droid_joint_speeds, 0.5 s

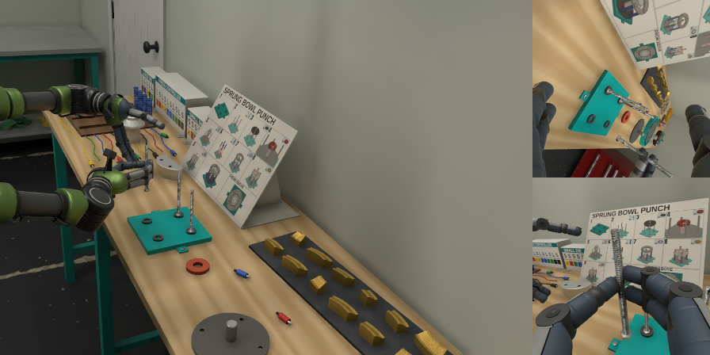R joints -22 -20 86 112 -50 -32, 438 22 178, 89 46 0, 46 -89 0, 2, tips 0 -10 145, 12 9 146, -12 9 146. L joints 28 -10 90 95 -77 83, 493 196 166, 49 -62 -61, 43 -43 79, 126, tips 0 75 145, 12 -74 147, -12 -74 147. Torso joints 835. Base. Camera 67 -1187 783, 46 77 -44, 88 -48 9

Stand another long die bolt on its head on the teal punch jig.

[-0.02, 0.16, -0.45, 0.22, -0.11, -0.34, 1.00, 0.000, 0.000, 0.000, 0.000, 0.000, 0.000, 0.000, 0.000, 0.000, 0.00, 0.00, 0.00, 0.00, 0.00, 0.00, 0.00, 0.000, 0.000, 0.000, 0.000, 0.000, 0.000, 0.000, 0.000, 0.000, 0.000, 0.000, 0.000, 0.000]
